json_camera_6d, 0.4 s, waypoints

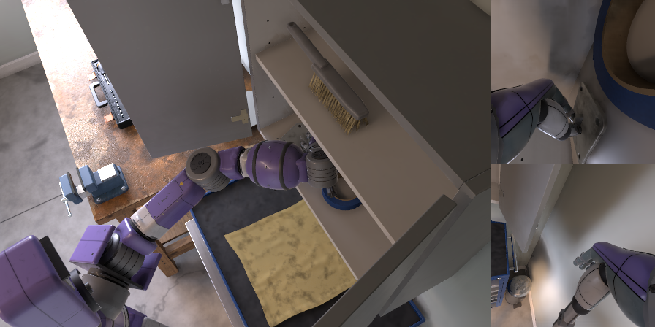R -162 507 651, 10 52 85, 94 22 -25, 96, tips 15 -12 123, 21 106 124, 4 106 125, -13 107 122. L 168 -60 1180, -43 -6 90, -68 68 -27, 0, tips 15 -37 125, 16 -58 125, 7 -43 74, -10 -40 66. Camera 1009, -10 -52 -85
{"right": {"position": [-0.162, 0.507, 0.651], "rotation": [0.315, -0.828, 0.464, 0.944, 0.222, -0.246], "gripper": 0.096, "thumb": [0.015, -0.012, 0.123], "index": [0.021, 0.106, 0.124], "middle": [0.004, 0.106, 0.125], "ring": [-0.013, 0.107, 0.122]}, "left": {"position": [0.168, -0.060, 1.180], "rotation": [0.595, 0.732, 0.331, -0.682, 0.678, -0.274], "gripper": 0.000, "thumb": [0.015, -0.037, 0.125], "index": [0.016, -0.058, 0.125], "middle": [0.007, -0.043, 0.074], "ring": [-0.010, -0.040, 0.066]}}

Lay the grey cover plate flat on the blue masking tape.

{"right": {"position": [-0.162, 0.506, 0.651], "rotation": [0.315, -0.828, 0.464, 0.944, 0.222, -0.245], "gripper": 0.096, "thumb": [0.015, -0.012, 0.123], "index": [0.021, 0.106, 0.124], "middle": [0.004, 0.106, 0.125], "ring": [-0.013, 0.107, 0.122]}, "left": {"position": [0.168, -0.062, 1.177], "rotation": [0.595, 0.732, 0.331, -0.682, 0.678, -0.274], "gripper": 0.000, "thumb": [0.016, -0.043, 0.122], "index": [0.017, -0.049, 0.123], "middle": [0.007, -0.043, 0.069], "ring": [-0.010, -0.040, 0.061]}}
